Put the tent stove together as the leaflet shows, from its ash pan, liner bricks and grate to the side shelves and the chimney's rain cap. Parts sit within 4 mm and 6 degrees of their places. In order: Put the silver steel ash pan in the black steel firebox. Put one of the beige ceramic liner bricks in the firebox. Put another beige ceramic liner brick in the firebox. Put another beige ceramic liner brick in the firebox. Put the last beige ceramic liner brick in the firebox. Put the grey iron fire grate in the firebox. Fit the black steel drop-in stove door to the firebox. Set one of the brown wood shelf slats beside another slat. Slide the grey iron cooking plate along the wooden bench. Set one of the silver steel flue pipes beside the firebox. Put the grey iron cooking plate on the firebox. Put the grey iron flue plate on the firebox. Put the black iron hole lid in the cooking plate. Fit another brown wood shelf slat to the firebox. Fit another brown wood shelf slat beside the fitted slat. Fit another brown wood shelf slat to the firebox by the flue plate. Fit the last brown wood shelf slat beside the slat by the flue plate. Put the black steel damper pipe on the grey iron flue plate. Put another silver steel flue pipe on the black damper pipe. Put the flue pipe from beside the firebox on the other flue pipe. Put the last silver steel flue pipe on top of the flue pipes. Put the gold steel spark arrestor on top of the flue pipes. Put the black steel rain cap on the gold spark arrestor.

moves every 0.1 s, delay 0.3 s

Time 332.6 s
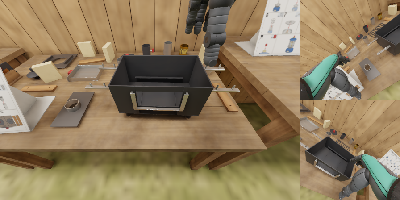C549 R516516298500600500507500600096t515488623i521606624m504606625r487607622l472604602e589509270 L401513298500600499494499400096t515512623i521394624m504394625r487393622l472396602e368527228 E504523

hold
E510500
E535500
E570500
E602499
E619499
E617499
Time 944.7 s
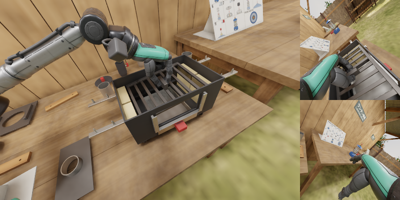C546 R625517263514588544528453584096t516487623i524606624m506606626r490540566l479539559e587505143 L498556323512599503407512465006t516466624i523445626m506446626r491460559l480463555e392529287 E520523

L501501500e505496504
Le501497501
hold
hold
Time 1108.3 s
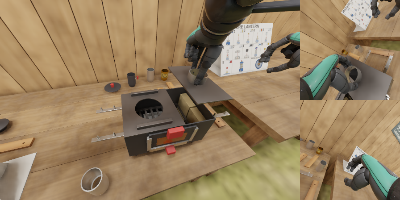C543 R595536337497588547495453588026t514526624i524567626m507567625r490540566l479539560e626534217 L532541325492600502474499404047t515489624i524426625m506428626r489457556l478458551e447491273 E497523

L500496497
hold
hold
hold
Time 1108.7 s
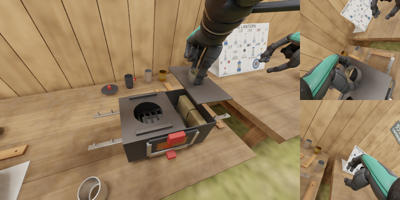C543 R595536337497588547495453588026t514526624i524567626m507567625r490540566l479539560e625534218 L532541325492600502474499404047t515489624i524426625m506428626r489457556l478458551e447491275 E497523

R500504500e500499499 L500503500e498519511
R500514500499500500500e499501497 L500512500499500500500e496548526
R500526502e498506497 L499523502e497573535
R499527503e497509496 L499525503e502579534
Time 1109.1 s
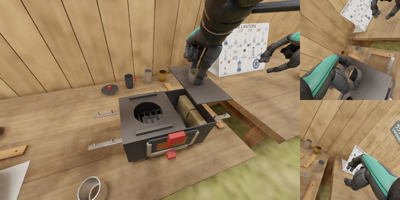C543 R595536337497588547495453588026t514526624i524567626m507567625r490540566l479539560e625534218 L532541325492600502474499404047t515489624i524426625m506428626r489457556l478458551e447491275 E497523

R500523500e495506493 L500521501e507575527
R500514496e494502491 L500512497t502459489m500520493e512565521
R501504495501500501500e493494491 L500502495501500500500e514553514
R500497496502500501500e495490493 L500496495e512532506
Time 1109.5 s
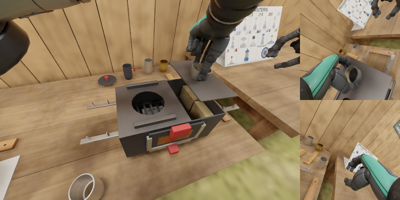C546 R595534332498589545495455589026t514526624i524567626m507567625r490540566l479539560e625523210 L532539320492600500474498404047t515489624i524426625m506428626r489457556l478458551e446504281 E497523

Re498493495
R500498498 L501496497501500501500
hold
hold
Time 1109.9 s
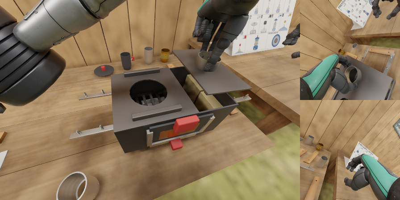C549 R596528327497588547495453588026t514526624i524567626m507567625r490540566l479539560e622515203 L532533315492600501474499404047t514489624i524426625m506428626r489457556l478458551e451519283 E497523

L500505500e495498500
L499510498e492495500
L499513498e490494500
L500512498e492494500
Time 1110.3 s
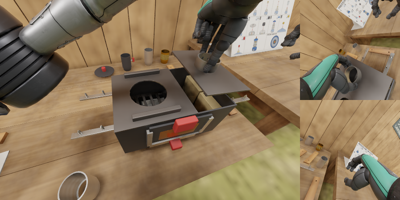C549 R596529327497588547495453588026t514526624i524567626m507567625r490540566l479539560e622514203 L532534316492600502474499404047t514489624i524426625m506428626r489457556l478458551e451519283 E497523

L500508499e495496500
Le498498500
Lt504459489
hold
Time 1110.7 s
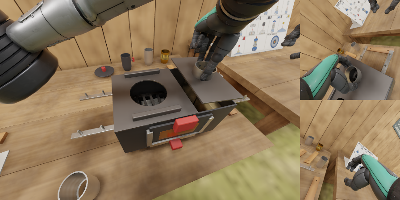C549 R596529327497588547495453588026t514526624i524567626m507567625r490540566l479539560e622514203 L532540315491600502474500404047t514489624i524426625m506428626r489457556l478458551e448517284 E497523

L500498499
hold
hold
L500498499
hold
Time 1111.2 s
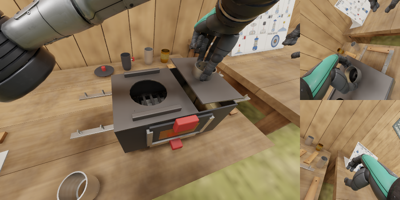C549 R596528327497588547495453588026t514526624i524567626m507567625r490540566l479539560e622514203 L532540315492600502474500404047t514489624i524426625m506428626r489457556l478458551e448517284 E497523

hold
L500499499
L500501499e499497499
L500503499501499501500e498497499
L499503499t505459489m499520492e497496499
L499504499e499499500
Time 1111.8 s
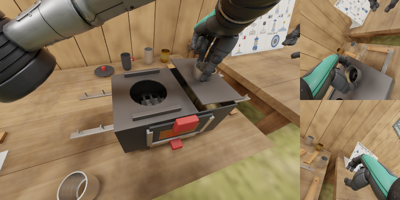C549 R596528327497588547495453588026t514526624i524567626m507567625r490540566l479539560e622514203 L532541315491600502474499404047t514489624i524426625m506428626r489457556l478458551e448517284 E497523

L500502499501499500500e498496499
L501502498e499495499
L502500498e501494499
L503500498e502494499
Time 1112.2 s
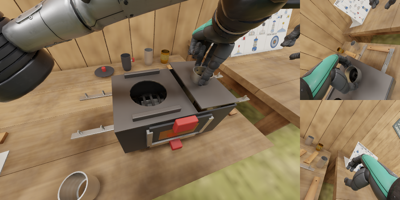C548 R596529327497588547495453588026t514526624i524567626m507567625r490540566l479539560e622515203 L532544315491600503475500403047t516489624i524426625m506428626r489457556l478458551e447517284 E497523

L503499497499500499500e499492498
L501500498499500497500e494495499
L498501499499500495500e490497500
L497503499499500495500
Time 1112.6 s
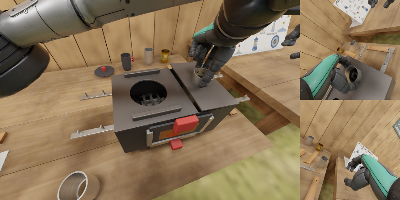C549 R596529327497588547495453588026t514526624i524567626m507567625r490540566l479539560e622514203 L533545315491600503475501403047t515489624i524426625m506428626r489457556l478458551e447514283 E497523

L498502500499500496500
L498501499
L499500499
hold
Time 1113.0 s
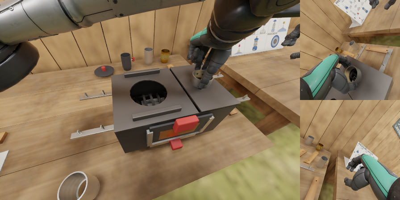C549 R596529327497588547495453588026t514526624i524567626m507567625r490540566l479539560e622514203 L533546314496600502475501403047t515489624i524426625m506428626r489457556l478458551e444513283 E497523

hold
L500498500
hold
hold
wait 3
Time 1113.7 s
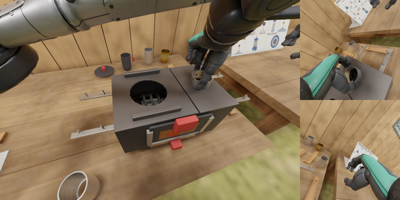C549 R596529327497588547495453588026t514526624i524567626m507567625r490540566l479539560e622514203 L532547315498600502475501403047t515489624i524426626m506428626r489457556l478458551e443514283 E497523

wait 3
L500499499t502478497i498512498m500510497
Lt499500500i500501500m500501500
Lt500501500i500499500m500499500
Lt500501500i500499500m500499500
Lt500501500i500498500m500498500
Lt500502500i500498500m500498500
L500500500t500504499i500492499m500490499r500502503l501502502
Lt500504500i500490500m500488499r500501503l500501502
Lt500501500i500493500m500491499r500502507l501502505
Lt500498500l500501503
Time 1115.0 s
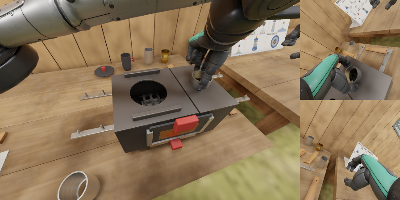C549 R596529327497588547495453588026t514526624i524567626m507567625r490540566l479539560e622514203 L532547315498600502475501403055t515493624i524422626m506424626r489457556l478458551e443514284 E497523

Lr500500504l501502504
Lr500500502l501501503
Lr500500502
hold
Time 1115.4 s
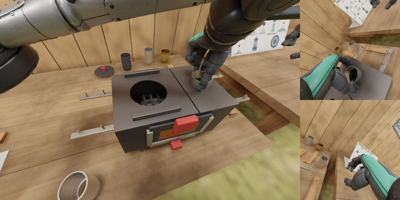C549 R596529327497588547495453588026t514526624i524567626m507567625r490540566l479539560e622514203 L532547315498600502475501403066t515494624i524414626m506413625r490459563l478461556e443514284 E497523

Lr500500501l500500501
hold
Ll500499501
L499499500
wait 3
L500496499
L500492499
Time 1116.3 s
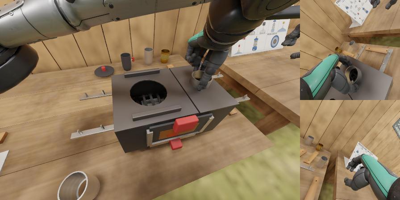C549 R596529327497588547495453588026t514526624i524567626m507567625r490540566l479539560e622514203 L532547315498600501475501403065t515493624i524414626m506413625r490459566l478461559e443514284 E497523

L500486499
L501480500
L501474500
L499470500
L495466503
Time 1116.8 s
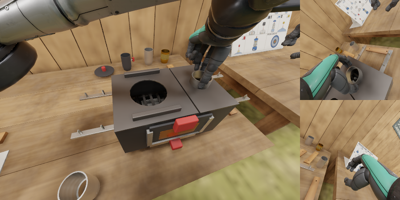C549 R596529327497588547495453588026t514526624i524567626m507567625r490540566l479539560e622514203 L532544315498600501475501403065t515493624i524414626m506413625r490459566l478461559e443513283 E497523

L488466508501500502500
L475476519501500504500e488487496
L463489529502499505500
L454504536502499506500
